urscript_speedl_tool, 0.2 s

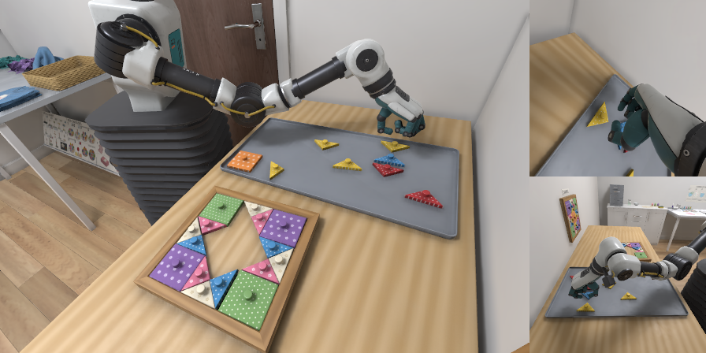R 299 387 562, 0 100 0, 92 0 -40, 11, tips 17 28 106, 18 65 108, 7 43 74, -10 40 66, -22 39 59. Base. Camera 440, -7 65 76, 99 11 0

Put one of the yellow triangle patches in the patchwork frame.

speedl(in_tool([0.045, -0.001, 0.068, 0.00, 0.00, 0.00]), a=5)
rq_move(226)
set_thumb([0.000, 0.000, 0.000])
set_index([0.000, 0.000, 0.000])
set_middle([0.000, 0.000, 0.000])
set_ring([0.000, 0.000, 0.000])
set_little([0.000, 0.000, 0.000])
set_base([0.000, 0.000, 0.00])
